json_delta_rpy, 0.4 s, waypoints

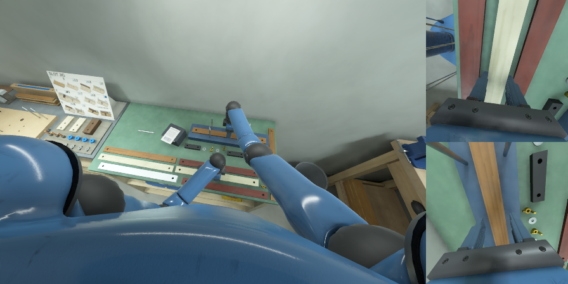R 634 -4 80, 0 0 -100, -100 1 0, 54. L 351 34 27, 0 0 -100, 100 -1 0, 39. Base. Camera 97 12 854, 50 9 -86, 17 -99 0

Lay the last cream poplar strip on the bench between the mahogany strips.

{"right": {"position": {"x": -0.2, "y": 1.5, "z": -12.3}}, "left": {"position": {"x": 0.0, "y": -0.1, "z": -6.2}, "grip": 0.00}, "base": {"forward": 0.1, "left": 0.1, "turn_left": 0.0}}
